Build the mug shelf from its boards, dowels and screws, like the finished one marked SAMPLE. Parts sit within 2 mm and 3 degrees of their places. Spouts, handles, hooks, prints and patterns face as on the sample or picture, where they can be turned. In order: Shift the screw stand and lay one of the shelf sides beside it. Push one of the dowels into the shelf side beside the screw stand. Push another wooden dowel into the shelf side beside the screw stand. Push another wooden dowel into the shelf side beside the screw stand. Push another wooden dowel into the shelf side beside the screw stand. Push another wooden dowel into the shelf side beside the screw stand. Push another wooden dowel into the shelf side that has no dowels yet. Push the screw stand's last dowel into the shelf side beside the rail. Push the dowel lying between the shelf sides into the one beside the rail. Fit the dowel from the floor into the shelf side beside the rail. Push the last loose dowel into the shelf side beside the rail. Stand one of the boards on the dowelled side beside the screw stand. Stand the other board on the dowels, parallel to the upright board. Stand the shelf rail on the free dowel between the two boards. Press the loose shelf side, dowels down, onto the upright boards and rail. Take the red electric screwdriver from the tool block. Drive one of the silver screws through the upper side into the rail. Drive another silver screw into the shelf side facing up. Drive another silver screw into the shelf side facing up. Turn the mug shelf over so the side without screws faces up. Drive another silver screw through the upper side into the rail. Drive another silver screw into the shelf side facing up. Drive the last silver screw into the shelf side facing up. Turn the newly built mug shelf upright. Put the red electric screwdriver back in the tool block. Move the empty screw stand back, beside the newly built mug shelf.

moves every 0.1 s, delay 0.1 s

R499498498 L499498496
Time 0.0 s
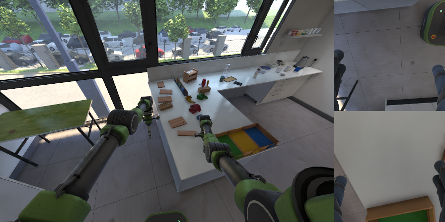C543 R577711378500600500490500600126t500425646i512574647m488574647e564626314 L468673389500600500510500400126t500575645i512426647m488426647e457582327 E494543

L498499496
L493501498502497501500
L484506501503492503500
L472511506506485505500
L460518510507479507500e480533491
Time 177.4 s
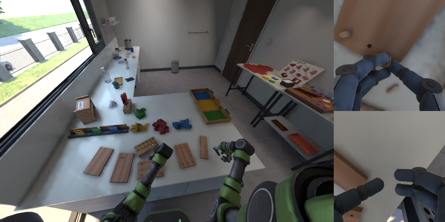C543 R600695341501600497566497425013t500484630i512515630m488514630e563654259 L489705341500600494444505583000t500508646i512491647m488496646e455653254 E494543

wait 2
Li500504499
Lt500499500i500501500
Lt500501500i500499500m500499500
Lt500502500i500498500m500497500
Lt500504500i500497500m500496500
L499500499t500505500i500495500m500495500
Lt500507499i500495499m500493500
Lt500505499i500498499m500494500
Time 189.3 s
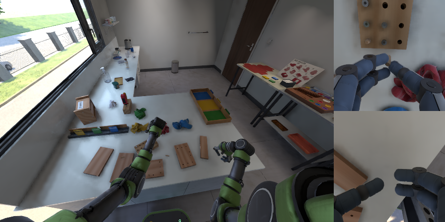C543 R600695341501600497566497425013t500484630i512515630m488514630e563654259 L480691386499600503448497586000t500508646i512490647m488495646e462639287 E494543

L524499494499504500500
L524499494499505500500
L523499494499505500500
L524499494499505499500
L523499494499504499500
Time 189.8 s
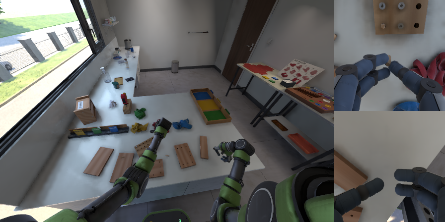C543 R600695341501600497566497425013t500484630i512515630m488514630e563654259 L490691384499600501454499589000t500508646i512490647m488495646e466638287 E494543

L524499494499504500500
L523499493500504500500
L523499493500504500500
L524499493499504500500
L524499494499504500500
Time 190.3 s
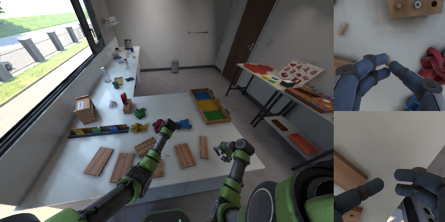C543 R600695341501600497566497425013t500484630i512515630m488514630e563654259 L500691382499600500459499591000t500508646i512490647m488495646e470636287 E494543

L524499494499504500500
L523499494499504500500
L523499494499504500500
L524500494499504500500
L524499494499505500500
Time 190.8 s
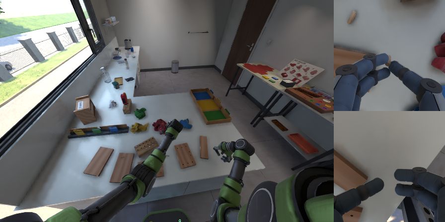C543 R600695341501600497566497425013t500484630i512515630m488514630e563654259 L511691379499600498465501594000t500508646i512490647m488495646e474634288 E494543

L524499494499505500500
L523499493499504500500
L523499493499504500500
L524499494500504500500
L524499494500504500500
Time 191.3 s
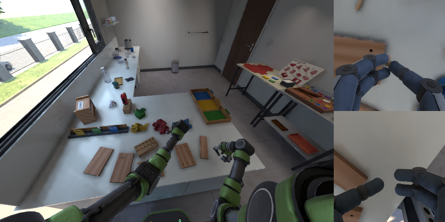C543 R600695341501600497566497425013t500484630i512515630m488514630e563654259 L521691377498600497471502596000t500508646i512490647m488495646e479631289 E494543

L524499494499504500500
L523498494499504500500
L523499494499505500500
L524499493499505500500
L524499494499504500500
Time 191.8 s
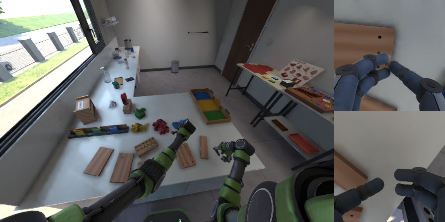C543 R600695341501600497566497425013t500484630i512515630m488514630e563654259 L531691375497600496477503597000t500508646i512490647m488495646e485627290 E494543

L523501493499504500500
L523503494500504499500
L520508494499504499500
L518512495
L513517496499502500500
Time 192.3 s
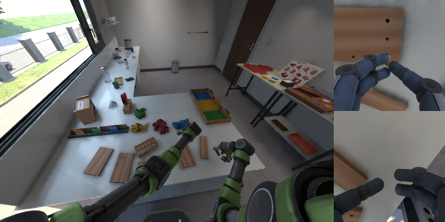C543 R600695341501600497566497425013t500484630i512515630m488514630e563654259 L541692373497600495482505598000t500508646i512490647m488495646e490622292 E494543

L509520497500502500500
L504521498
L501520498
L500513498
L499506498
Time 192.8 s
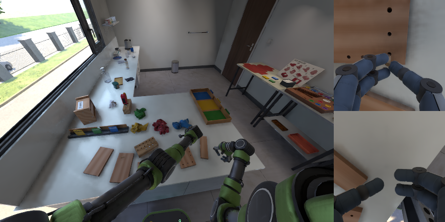C543 R600695341501600497566497425013t500484630i512515630m488514630e563654259 L544701373497600494484505599000t500508646i512490647m488495646e496614296 E494543

hold
hold
hold
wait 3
L498500498
L497502498
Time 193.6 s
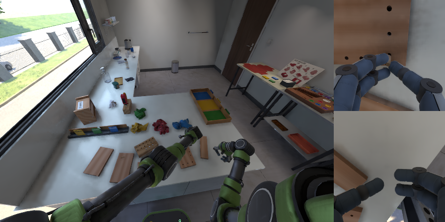C543 R600695341501600497566497425013t500484630i512515630m488514630e563654259 L544702373497600494484505599000t500508646i512490647m488495646e497610298 E494543

L497503497
L497503497
hold
hold
hold
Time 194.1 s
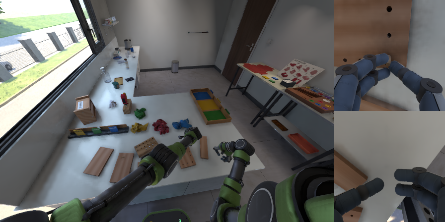C543 R600695341501600497566497425013t500484630i512515630m488514630e563654259 L544704372497600494485505599000t500508646i512490647m488495646e498608299 E494543

hold
hold
hold
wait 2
L499495498
L498491498
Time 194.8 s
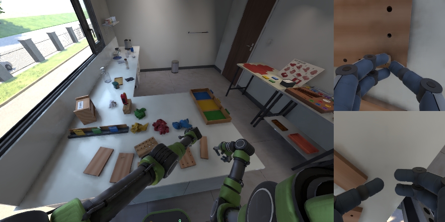C543 R600695341501600497566497425013t500484630i512515630m488514630e563654259 L544704372497600494485505599000t500508646i512490647m488495646e498608299 E494543

L498490497
hold
hold
hold
hold
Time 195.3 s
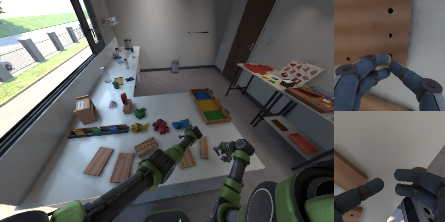C543 R600695341501600497566497425013t500484630i512515630m488514630e563654259 L544702372497600494484505599000t500508646i512490647m488495646e495614296 E494543

hold
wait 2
L499498498
hold
L499498498
hold
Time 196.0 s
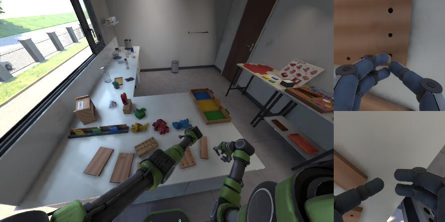C543 R600695341501600497566497425013t500484630i512515630m488514630e563654259 L544701372497600494484505599000t500508646i512490647m488495646e495614296 E494543

hold
hold
R499498499 L498498498
Re501504502 Le498509498
Re502510503 Le496519496
Re503516504 Le495527494
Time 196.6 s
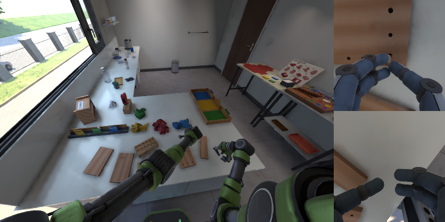C543 R600695341501600497566497425013t500484630i512515630m488514630e563654259 L544701372497600494485505599000t500508646i512490647m488495646e495615295 E494543

Re504519505 Le495531494
Re504520506 Le496530495
Re504520506 Le497527497
R499499499e504517505 Le498521498
R499500499e503512504
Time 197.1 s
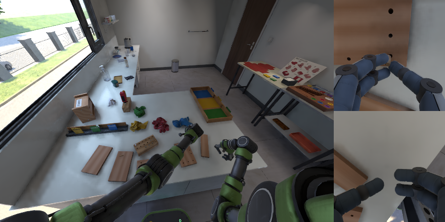C543 R600687341501600497566497425013t500484630i512515630m488514630e564654260 L544693372497600495485505599000t500508646i512490647m488495646e493620292 E494543

hold
hold
hold
L499500499
L500503500
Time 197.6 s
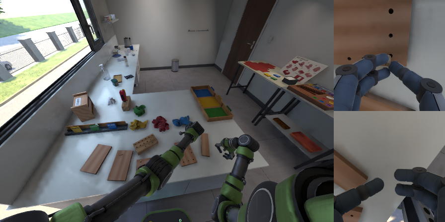C543 R600684341501600497566497425013t500484630i512515630m488514630e564654261 L544690372497600494485505599000t500508646i512490647m488495646e492621292 E494543

L500505502
L500506501
L500505501
L500504499
L500503499
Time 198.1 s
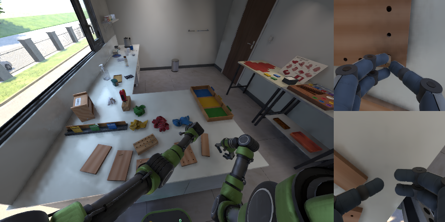C543 R600684341501600497566497425013t500484630i512515630m488514630e564654261 L544692373497600494485505599000t500508646i512490647m488495646e493619293 E494543

L499504498
L499504499
hold
hold
hold
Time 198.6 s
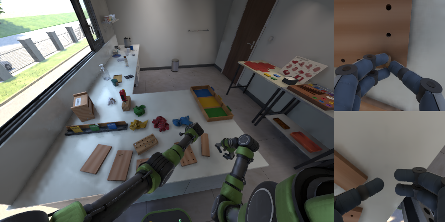C543 R600684341501600497566497425013t500484630i512515630m488514630e564654261 L544694373497600494485505599000t500507646i512490647m488495646e494618294 E494543

hold
Lt500499499
Lt500499500i500502500
Lt500501500i500499500m500499500
Lt500502500i500498500m500497500
Lt500504500i500497500m500496500
Lt500505500i500496500m500495500
Lt500507500i500494499m500494501
Lt500505500i500497499m500495501
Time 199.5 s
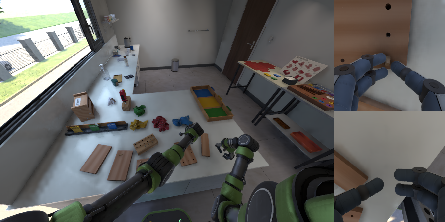C543 R600684341501600497566497425013t500484630i512515630m488514630e564654261 L544694373497600494485505599006t500512646i512486648m488491645e494618294 E494543

Li500500499m500496501
hold
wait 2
L499498498i500501500
L499493498
L499487497501500500500
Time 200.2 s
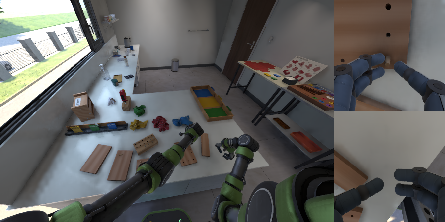C543 R600684341501600497566497425013t500484630i512515630m488514630e564654261 L544694373497600494484505599013t500516646i512485646m488486646e494618294 E494543

L498486493506500500500
L498489486511500499500
L497494482514500499500
L497497481514500499500
L497501487510500500500
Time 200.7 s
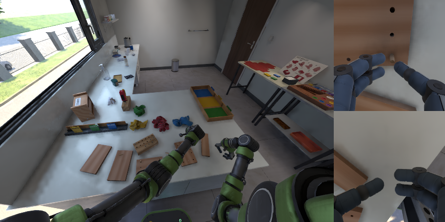C543 R600684341501600497566497425013t500484630i512515630m488514630e564654261 L544690370498600504484496599013t500516646i512485646m488486646e490628286 E494543

L499506493
L499510498502500500500
L499514499
L499516498
L499518498
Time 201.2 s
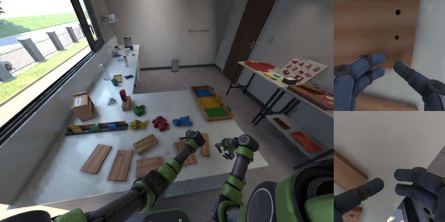C543 R600684341501600497566497425013t500484630i512515630m488514630e564654261 L544692368498599513484487598012t500515645i512485646m488486646e487633281 E494543

hold
L499514497
Lt500503502
hold
R500499500 Lt500504503
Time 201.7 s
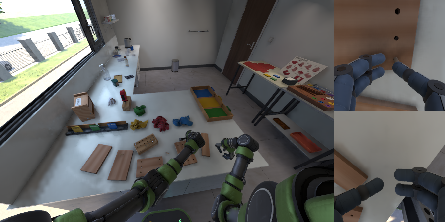C543 R600684342501600497566497425013t500484630i512515630m488514630e565654262 L544693369498599515484485598010t500513644i512486646m488486646e488632282 E494543

Lt500505503
L499508496t500505504
L499500496t500506504
L497487497
L493472499t500505503
L481464501498499499500t500502501
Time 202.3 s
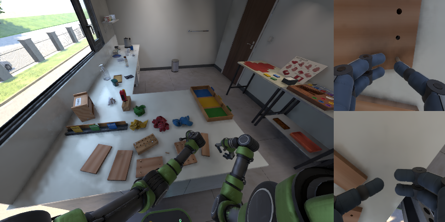C543 R600684342501600497566497425013t500484630i512515630m488514630e564654262 L544692368498599514484486598014t500517647i512486646m488486647e488633281 E494543

L461468503498497499500t500498499
L443481505497495499500t500497498
L432492507497494499500t500497498
L428497508497494499500
L428499508497494499500
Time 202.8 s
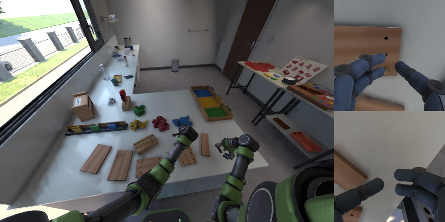C543 R600684341501600497566497425013t500484630i512515630m488514630e564654261 L528682369499599510480490597013t500516646i512486646m488486647e479638279 E494543

L428499508497494499500
L428500508497494499500
L428500508497494499500
L431500507497494499500
L440501506498495499500
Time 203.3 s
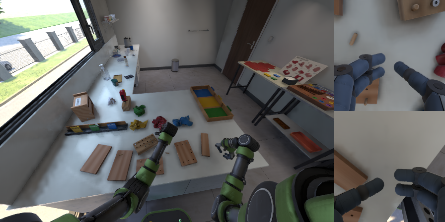C543 R600684341501600497566497425013t500484630i512515630m488514630e564654261 L499682373500600506472494596013t500516646i512486646m488486647e465644277 E494543

L454504504498496499500
L471505503
hold
hold
hold
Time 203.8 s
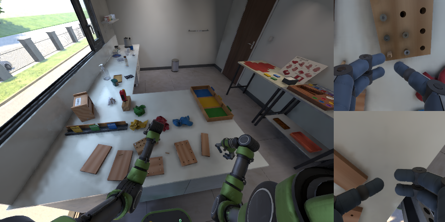C543 R600684341501600497566497425013t500484630i512515630m488514630e565654261 L481684375502600503467497594013t500516646i512486646m488486647e459645276 E494543

L499499499
hold
hold
hold
hold
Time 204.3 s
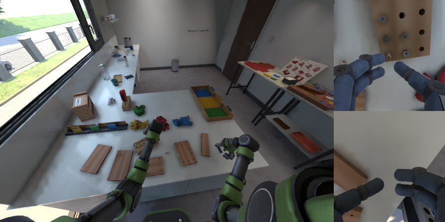C543 R600684341501600497566497425013t500484630i512515630m488514630e565654261 L481684375501600503467497594013t500516646i512486646m488486647e459645276 E494543

hold
L499501499t500499500m500501500
L499505499t500497499i500501499
L499511498i500502499m500502499
L499514498501500501500t500499500i500501500m500501500
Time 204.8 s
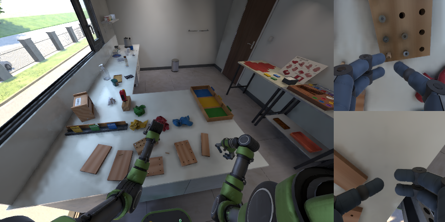C543 R600684341501600497566497425013t500484630i512515630m488514630e565654261 L481684375501600503467497594011t500515645i512486646m488487647e459645276 E494543

L499515498t500498499i500502500m500502499
Li500501500
L500505499t500501501i500500501m500500501
Lm500499501
hold
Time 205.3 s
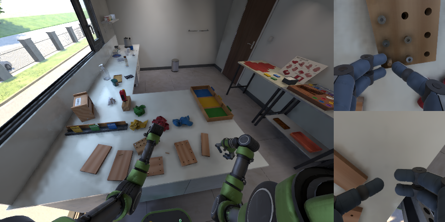C543 R600684341501600497566497425013t500484630i512515630m488514630e565654261 L481689375500600504467496594007t500512644i512487646m488488646e458646275 E494543

hold
hold
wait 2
L499500499
hold
hold
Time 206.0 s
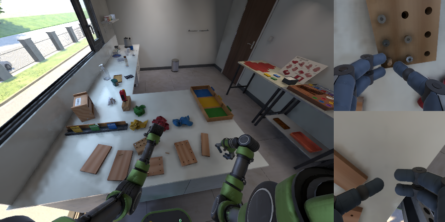C543 R600684341501600497566497425013t500484630i512515630m488514630e565654261 L481689375500600504467496594010t500514646i512487647m488488647e459646275 E494543

hold
Lt500494500i500506500m500505500
hold
Lt500494500i500506500m500505500
Lm500506500
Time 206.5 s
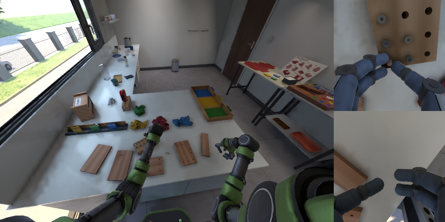C543 R600684341501600497566497425013t500484630i512515630m488514630e565654261 L481689375500600504467496594002t500510646i512490647m488491647e459646275 E494543

Lt500496498i500503498m500502499
Li500504498
Lt500494498i500506498m500502499
Lt500495499
Lt500496499
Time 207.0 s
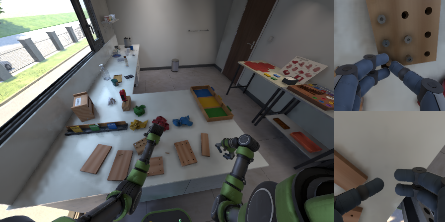C543 R600684341501600497566497425013t500484630i512515630m488514630e565654261 L481689375500600504467496594000t500508646i512490647m488495646e459646275 E494543

hold
hold
hold
L499496499
L499492499
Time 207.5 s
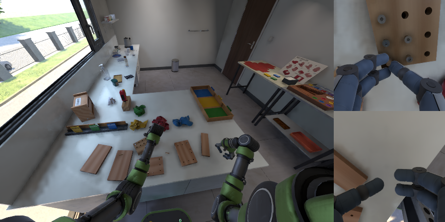C543 R600684341501600497566497425013t500484630i512515630m488514630e565654261 L481689375500600504467496594000t500508646i512491648m488496646e459646275 E494543

L499488500
L500486499
L500486499
L500486499
L500486499
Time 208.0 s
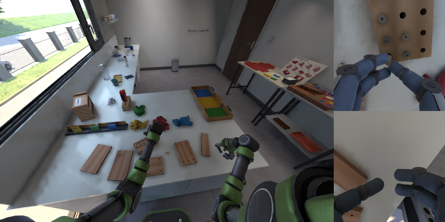C543 R600684341501600497566497425013t500484630i512515630m488514630e565654261 L481685375500600504467496594000t500508646i512490648m488496646e459646276 E494543

L502486499
L508489498499500500500
L514491497
L520495496
L522497496499500500500
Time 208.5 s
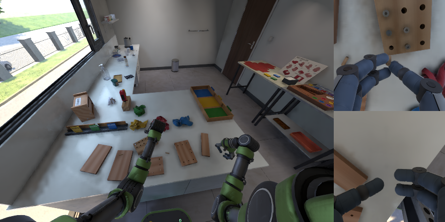C543 R600684341501600497566497425013t500484630i512515630m488514630e565654261 L484680375500600503467497594000t500508646i512490648m488496646e460645277 E494543

L524499495498500500500
L524499495
L524499495498500500500
L524499495
L523500495
